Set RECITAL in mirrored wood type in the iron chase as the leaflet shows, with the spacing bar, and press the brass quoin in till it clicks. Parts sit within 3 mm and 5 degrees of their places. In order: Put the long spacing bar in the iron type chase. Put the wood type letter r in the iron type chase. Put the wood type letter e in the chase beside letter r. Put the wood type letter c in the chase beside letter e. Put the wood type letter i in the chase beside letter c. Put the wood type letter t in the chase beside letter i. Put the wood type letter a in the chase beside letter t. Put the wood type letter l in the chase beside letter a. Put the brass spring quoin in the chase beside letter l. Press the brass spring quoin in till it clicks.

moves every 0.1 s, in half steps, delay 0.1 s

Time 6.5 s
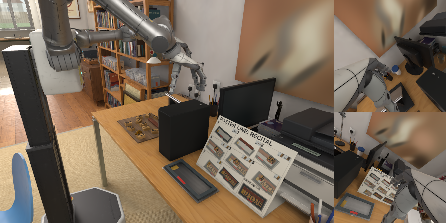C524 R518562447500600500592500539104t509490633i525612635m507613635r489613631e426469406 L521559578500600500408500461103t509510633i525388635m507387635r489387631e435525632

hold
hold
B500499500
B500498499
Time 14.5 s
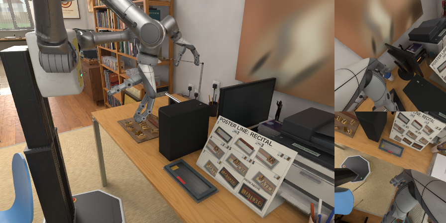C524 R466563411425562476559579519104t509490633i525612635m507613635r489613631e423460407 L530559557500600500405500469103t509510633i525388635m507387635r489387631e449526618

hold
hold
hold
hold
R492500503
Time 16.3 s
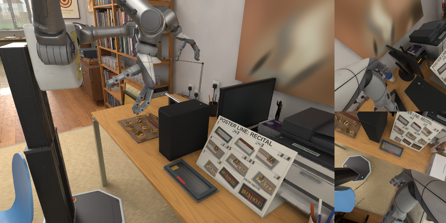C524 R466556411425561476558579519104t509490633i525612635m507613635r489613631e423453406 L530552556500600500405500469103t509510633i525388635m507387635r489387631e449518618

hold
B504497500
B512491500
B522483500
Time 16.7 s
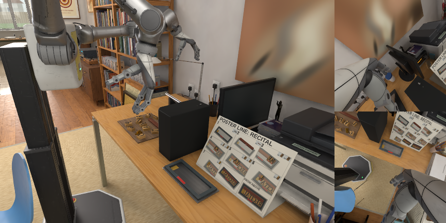C524 R466555411425562476559579519104t509490633i525612635m507613635r489613631e426453405 L530552556500600500405500469103t509510633i525388635m507387635r489387631e451518617

R508506497 B531476500
B538471500
B544467500
B548463500
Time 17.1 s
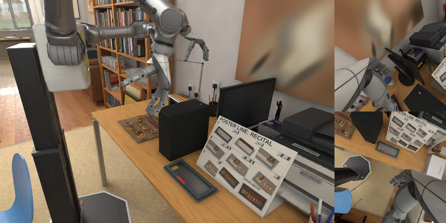C524 R484556405425561476558579519104t509490633i525612635m507613635r489613631e444453398 L548552550500600500405500469103t509510633i525388635m507387635r489387631e470518610

B550462500
B549463500
B547464500
B543467500
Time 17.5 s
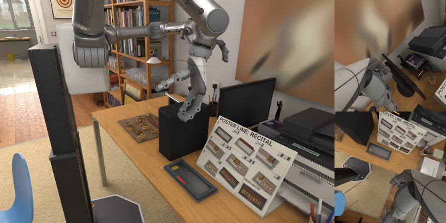C524 R509556396425561476558579519104t509490633i525612635m507613635r489613631e468453390 L573552541500600500405500469103t509510633i525388635m507387635r489387631e494518602

B537472500
B529478500
B520485500
B511492500
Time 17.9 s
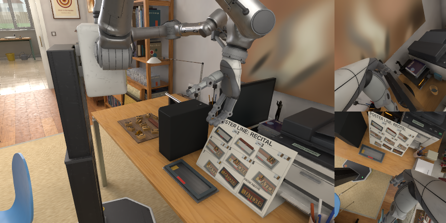C524 R527556390424561476558579519104t509490633i525612635m507613635r489613631e483453384 L591553535499600500405499469103t509510633i525388635m507387635r489387631e510518597

B502495500
B497490501
B493480503
B491470504
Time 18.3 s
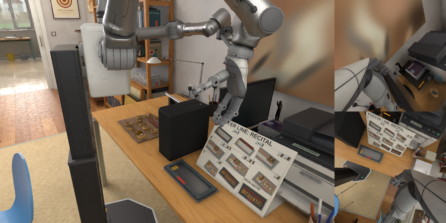C524 R527555388425561476559579518104t509490633i525612635m507613635r489613631e485453380 L591552534500600500405500469103t509510633i525388635m507387635r489387631e510518592

B488460505
B486453506
B484448507
B483445507
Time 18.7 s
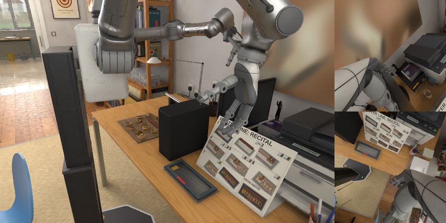C524 R530556373425561475558579520104t509490633i525612635m507613635r489613631e487453366 L592552519500600500405500468103t509510633i525388635m507387635r489387631e510518579

B483443507
B483443507
B483445507
B485450506
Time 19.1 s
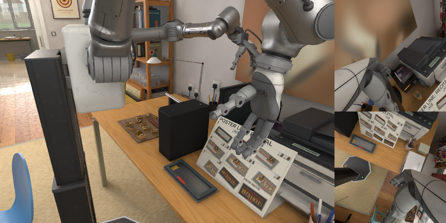C524 R533556347426561473558579521104t509490633i525612635m507613635r489613631e491453337 L591552495500600500406500465103t509510633i525388635m507387635r489387631e508518550

B487456505
B489463504
B491472504
B495482503
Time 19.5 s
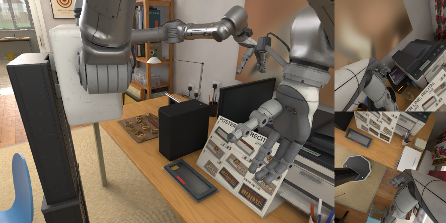C524 R536556329426561472557579522104t509490633i525612635m507613635r489613631e493453321 L592552478500600500407500464103t509510633i525388635m507387635r489387631e507518535

hold
hold
hold
hold
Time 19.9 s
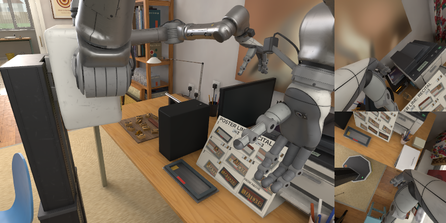C524 R537556327426561472557579522104t509490633i525612635m507613635r489613631e494453320 L592552476500600500407500464103t509510633i525388635m507387635r489387631e507518533

hold
hold
hold
hold
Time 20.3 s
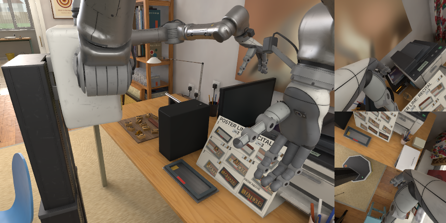C524 R537556327426561472557579522104t509490633i525612635m507613635r489613631e494453319 L592552476500600500407500464103t509510633i525388635m507387635r489387631e508518533

hold
E501500
L496500500 E512500
E531501
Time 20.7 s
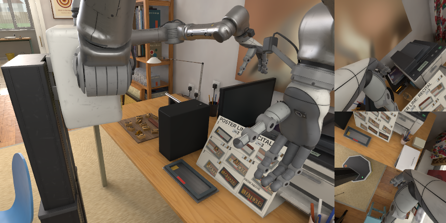C524 R537556328426561472557579522104t509490633i525612635m507613635r489613631e494453319 L592552477500600500407500463103t509510633i525388635m507387635r489387631e508518533

L496500498 E557502
E585504
E611505
E634506
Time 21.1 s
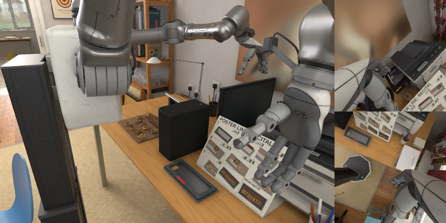C524 R537556327426561472557579522104t509490633i525612635m507613635r489613631e494453319 L592552476500600500407500464103t509510633i525388635m507387635r489387631e508518533

E652506
E665507
E673507
E675507
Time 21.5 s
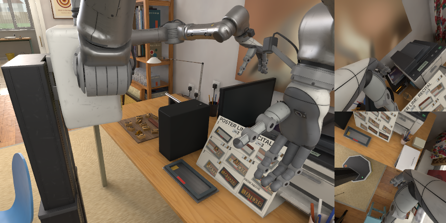C524 R537556328426561472557579522104t509490633i525612635m507613635r489613631e494453319 L592552476500600500407500464103t509510633i525388635m507387635r489387631e508518533

E672507
E663507
E648506
E628505
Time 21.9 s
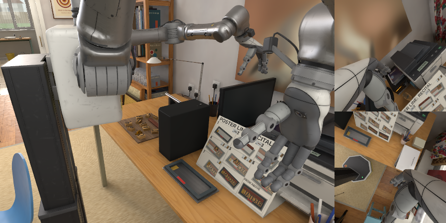C524 R537556328426561472557579522104t509490633i525612635m507613635r489613631e494453319 L592552476500600500407500464103t509510633i525388635m507387635r489387631e508518533

E603504
E576503
E546502
hold
